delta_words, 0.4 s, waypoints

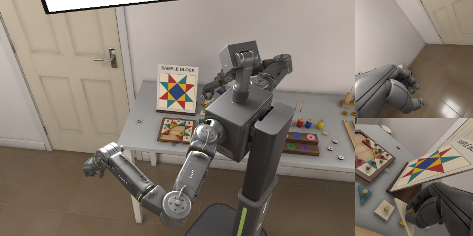R 174 1098 1472, 1 100 0, -95 1 31, 4, tips 13 30 105, 20 47 106, 5 48 105, -8 35 49, -18 34 45. L -323 952 775, 0 100 0, 89 1 -45, 17, tips 13 -25 104, 20 -54 105, 5 -54 105, -8 -33 56, -18 -33 50. Base. Camera 1200, -1 65 76, 100 1 0

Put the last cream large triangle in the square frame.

R left 108 down 10 near 127 cw 21 close 4t500507497i499496499m500496498r500500500l500500500 L left 1 down 1t500501500i500499500m500500500r500500500l500500500 B500500500
